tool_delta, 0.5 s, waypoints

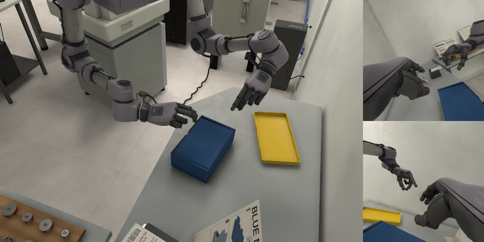R 32 669 670, 79 61 8, 60 -73 -34, 36, tips 15 21 124, 23 73 126, 5 72 125, -11 40 66, -27 37 60. L 202 638 709, -43 85 -29, 33 45 83, 23, tips 15 -39 125, 26 -102 126, 5 -50 126, -11 -40 66, -27 -37 60. Base. Camera 1695, 1 71 70, 100 -1 0

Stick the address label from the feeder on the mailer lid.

R500499499500500500499t500500500i500500500m500499500r500500500l500500500 L501500501500500500493t500495500i500501499m500500499r500500500l500500499 B559547433
